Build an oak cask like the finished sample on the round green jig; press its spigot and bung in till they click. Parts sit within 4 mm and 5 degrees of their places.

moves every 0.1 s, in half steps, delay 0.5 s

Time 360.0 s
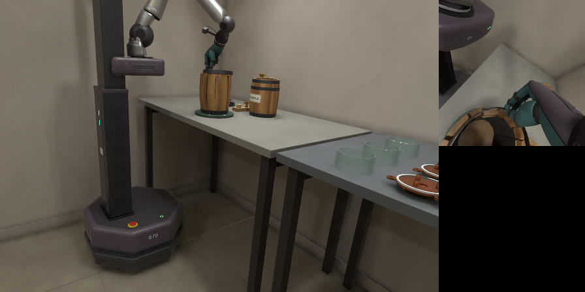C517 R488514626498599488448509585000t515541624i523550625m505552624r490543556l478542551e444400622

R486498498506500503500
R486498502506500501500
R489498505
R489498507505500495500
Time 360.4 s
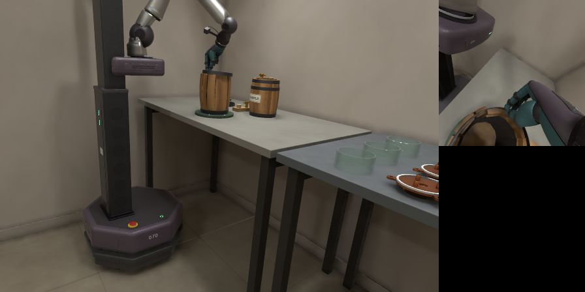C517 R487514623493599492447503585000t515541624i523550625m505552624r490543556l478542551e447402621

R489498505505500491500
R490498503506500487500
R494498499506502487500
R504498501505500493500
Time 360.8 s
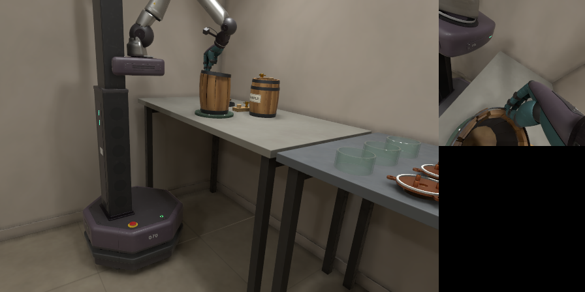C517 R485514623491600496447499585000t514541624i523550625m505552624r490543556l478542551e447402621

R514500500502500500500
hold
R506500499
hold
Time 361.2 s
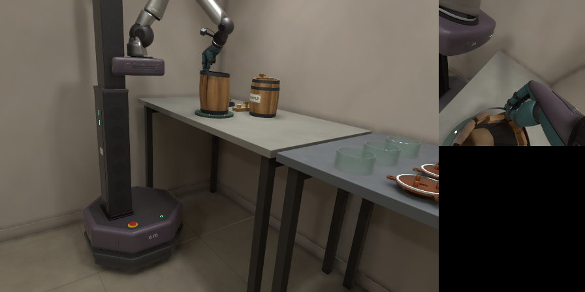C517 R484514624496600499447499585000t514541624i523550625m505552624r490543556l478542551e445400620

hold
hold
hold
hold
